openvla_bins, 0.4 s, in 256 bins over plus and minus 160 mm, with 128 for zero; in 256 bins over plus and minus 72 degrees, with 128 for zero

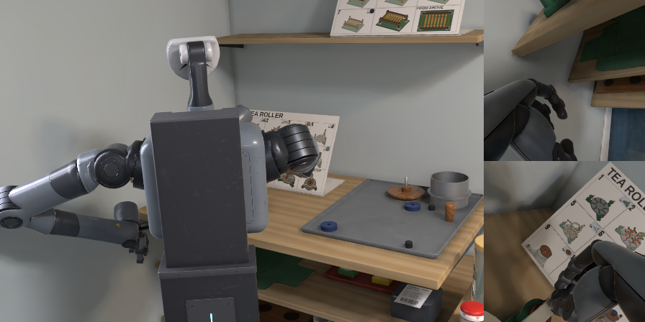R 15 3 2119, 6 95 29, 26 -30 92, 11, tips 17 31 123, 24 57 125, 6 59 125, -14 43 56. L -322 317 1843, 7 96 28, 10 28 -96, 16, tips 18 -24 107, 26 -69 109, 6 -44 75, -13 -40 67. Base. Camera 1530, -7 -96 -29

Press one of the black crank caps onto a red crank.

128 132 130 128 128 128 1 126 114 133 129 136 131 128 135 131 128 128 128 128 128 128 128 128 128 43 128 128 128 128 128 128 128 128 128 128 128 128 128 128 128
